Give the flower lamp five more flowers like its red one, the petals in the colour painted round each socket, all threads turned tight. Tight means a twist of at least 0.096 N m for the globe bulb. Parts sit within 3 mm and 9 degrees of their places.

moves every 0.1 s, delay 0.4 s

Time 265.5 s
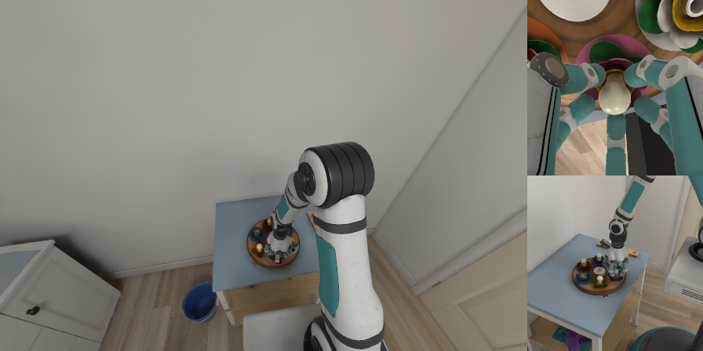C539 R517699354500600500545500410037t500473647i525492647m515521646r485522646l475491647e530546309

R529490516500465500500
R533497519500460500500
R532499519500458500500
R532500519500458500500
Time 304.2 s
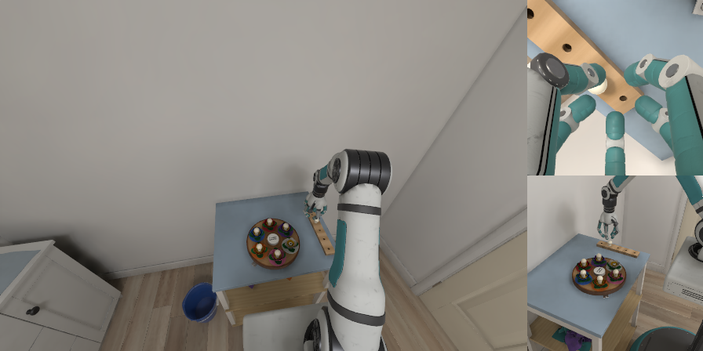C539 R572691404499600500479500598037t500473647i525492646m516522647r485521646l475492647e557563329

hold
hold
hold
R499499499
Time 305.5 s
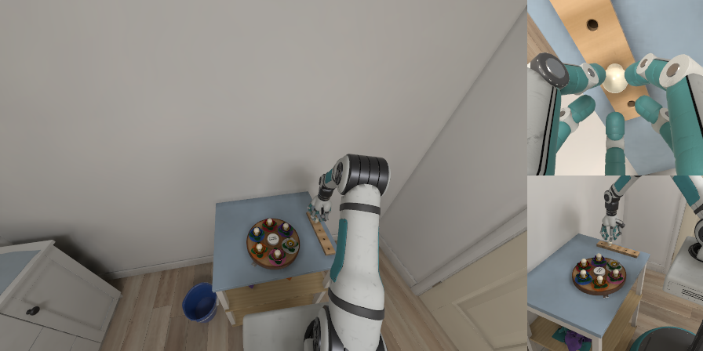C539 R576700405500600500463500593038t500473647i526492646m516522647r484522646l475491647e558568333

R500505499
hold
R500500499
hold
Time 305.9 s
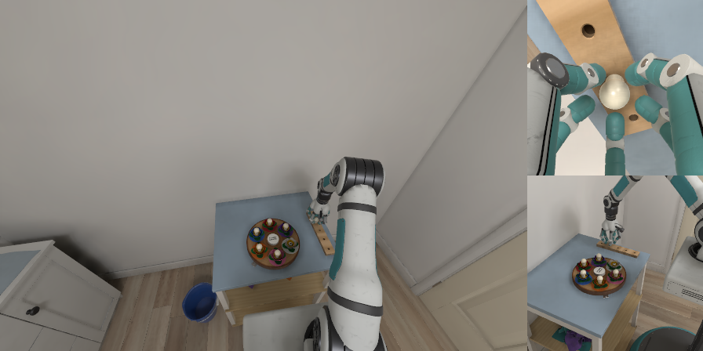C539 R576706405500600500463500593038t500473647i526492646m516522647r484522646l475491647e559571335

hold
Rt500502500i499500500m499499500r501499500l502501500
Rt500505500i495501500m497496500r503496500l505502500
Rt500506500i492503500m495493500r505493500l508503500
Rt500505500m497496500l505502500
Rt500505500i495502500m497495500l506502500
Rt500501499i498500499m499498499r501499499l503501499
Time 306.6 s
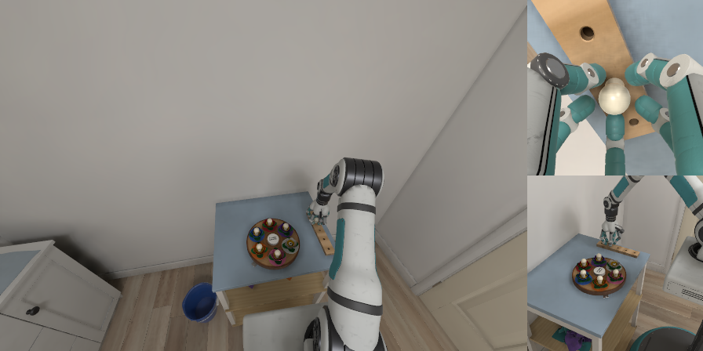C539 R576707405500600500463500593036t500475647i525492646m515521647r484522646l475492647e559572336

Rt500504497i494502496m496494496r504494496l507502496
Rt500506496i491503494m493491494r506491494l510503493
R500498499i491503495m494492495r505492495l510503494
R500494499i492503496r505493496
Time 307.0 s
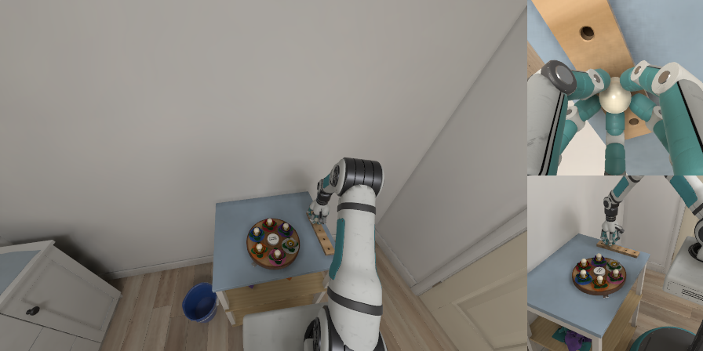C539 R576707405500600500463500593025t500480647i519494647m512517648r488517647l481494648e559571336

R500489499500499500500t500503499i495502498m496495497r503495498l506503497
R498481497500496500500
R495475494500491500500
R488474489500479500500
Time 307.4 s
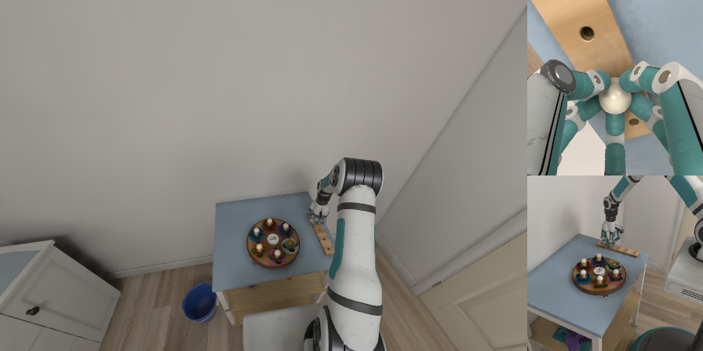C539 R576706405500600500463500593023t500481646i518494646m512516646r489516646l482494646e559571335

R481479483500467500500
R477487479500459500500
R476494477499455500500t500505498i493503497m495494497r504494497l508503497
R475497477499453500500t500506497i492503496m494493496r505493496l509503496
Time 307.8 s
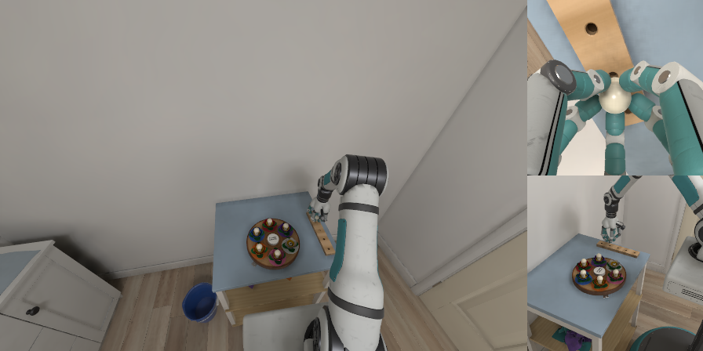C539 R575698404500600500452500588024t500480646i519494646m512516646r488516646l481494646e557564330

R475499476500453500500
R475499476500453501500i492503496
R475499476499453501500
R475499477500453500500m494493495
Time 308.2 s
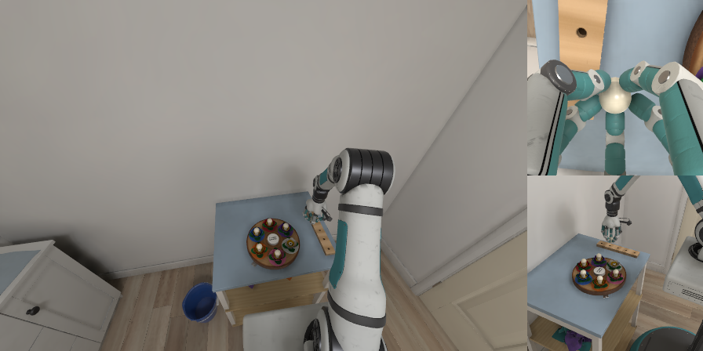C539 R564693395501600500409501542023t500480646i519494646m512516647r488516646l481494647e551557324

R475500477500453500500
R475499476500454501500
R475499477500454501500
R476500477500455500500
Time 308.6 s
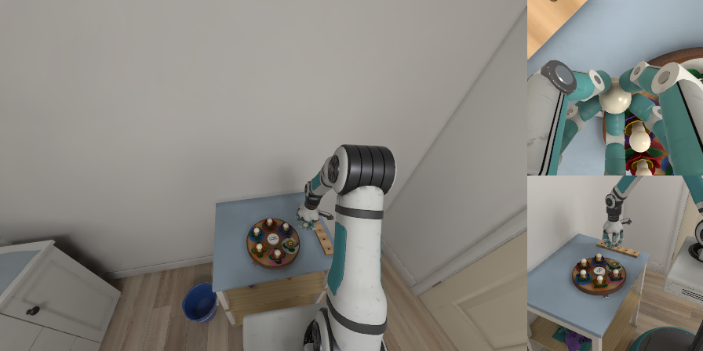C539 R553693385500600500404500471023t500481646i518494646m512516647r488516646l481494647e546552318

R478502479500459500500
R485504485499470500500
R491506491499481501500
R496505495500491501500t500504498i493502497m495494497r504494497l508504496
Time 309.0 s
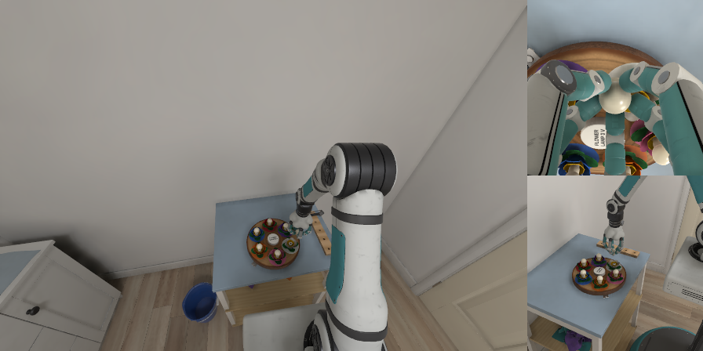C539 R541693375500600500447500415023t500481646i518494646m512516646r488516646l481494647e541548313

Rt500503498i495502497m495496497r504495497l506503496
hold
Rt500503499m495495497l506503497
hold
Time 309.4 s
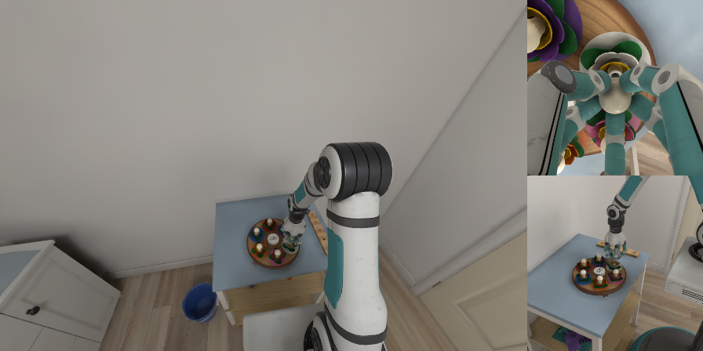C539 R535695369500600500485500401023t500481646i518494646m512516646r488516646l481494647e539548313

hold
hold
R502499499
hold
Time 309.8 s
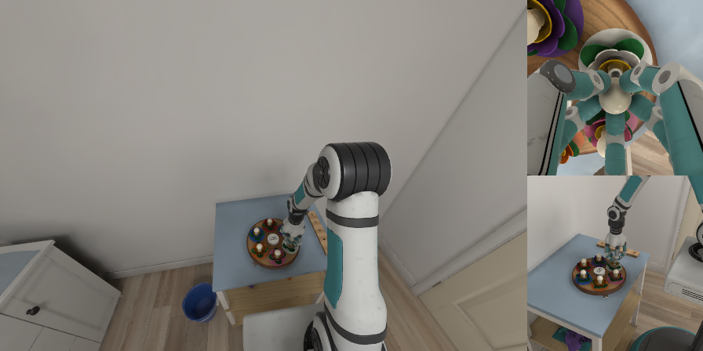C539 R535695369500600500485500401024t500480646i519494646m512516646r488516646l481494646e539548313

hold
hold
R501501500
R501502500
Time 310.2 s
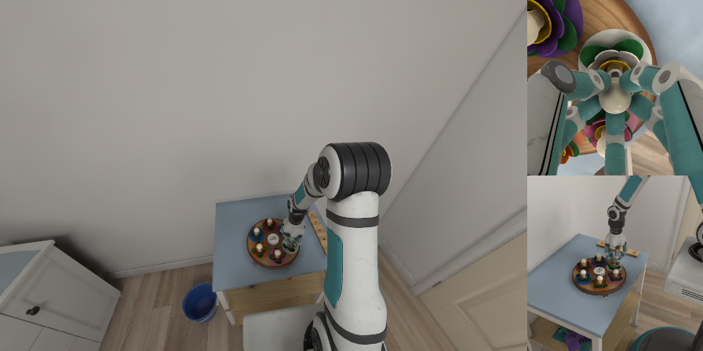C539 R535695369500600500485500401024t500480646i519494646m512516646r488516646l481494647e539548313

R501503500
R501504500
R501505499
R501505499
hold
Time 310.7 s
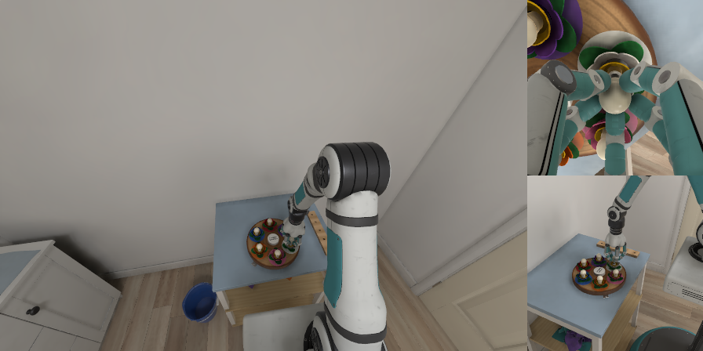C539 R535696369500600500485500401024t500480646i519494646m512516646r488516646l481494647e539548314

Rt500503498m497494496r505493496l508502496
Rt500504498i495501498m496492496l509502496
Ri494501498r506492495l510502495
R501500499500503500500t500504498m495492496r506491495
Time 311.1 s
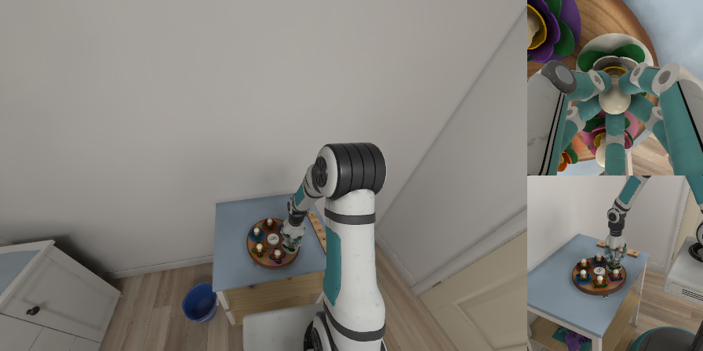C539 R535698369500600500485500401024t500481646i518495645m511517646r488517647l481494647e539549316

R501500499500521500500l510503495
R502500499500541500500i494502497
R502500499500550500500
R502500499500551500500
R502500499500551500500
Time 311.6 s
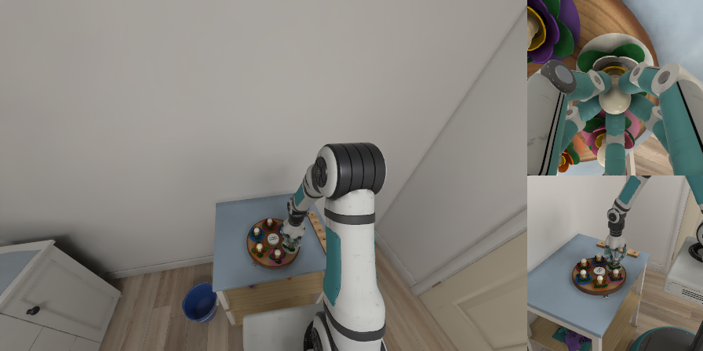C539 R535698369500600500472500404023t500481646i518494645m511516646r488516646l481494646e539549316

R502500499500552500500
R501500499500552500500
R501500499501551500500
R502500499501551500500
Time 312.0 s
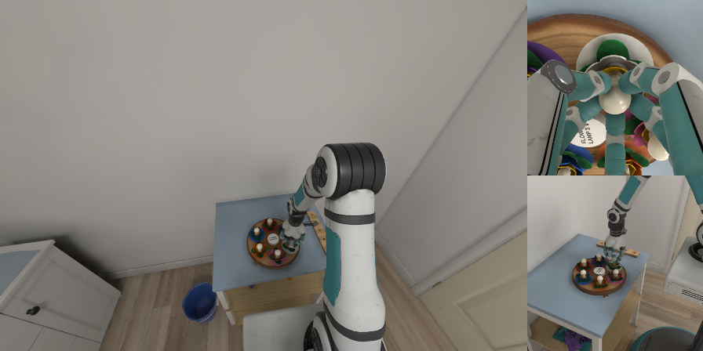C539 R535698369500600500413500450023t500481645i517494645m511516646r488517646l481495646e539549316

R502500499500552501500
R502500499500552501500
R502500499500551500500
R501500499500551500500i493503497m493493495l510502495
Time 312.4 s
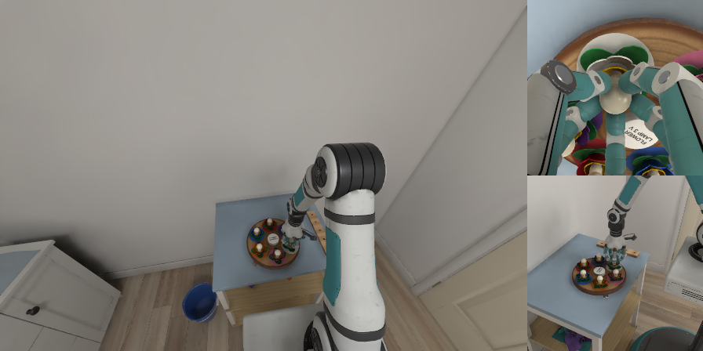C539 R535698369501600500403500526023t500481645i518494645m512516646r489517646l481495646e539549315

R501500499500552500500
R502500499500552500500
R501500499500551500500
R501500499500551500500
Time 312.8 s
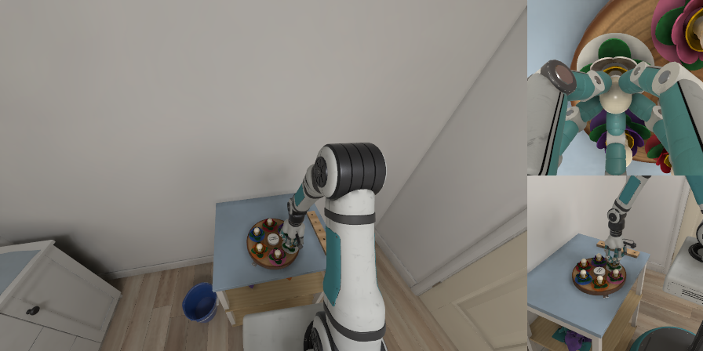C539 R535698369500600500449500586023t500481645i518494645m512516646r489517646l482495646e539549315

R502500499500551500500
R501500499501551500500
R501500499500551500500
R501500499500551500500
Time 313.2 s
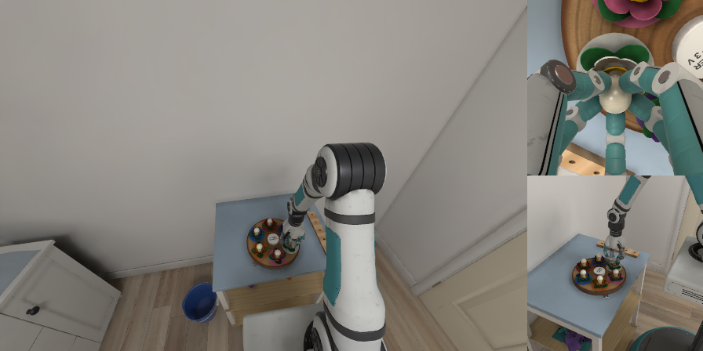C539 R535699369500600500526500597023t500481646i518494645m512516646r489516646l482494646e539549316

R501500499500551499500
R501500499500551500500
R501500499500551500500
R502500499500551500500
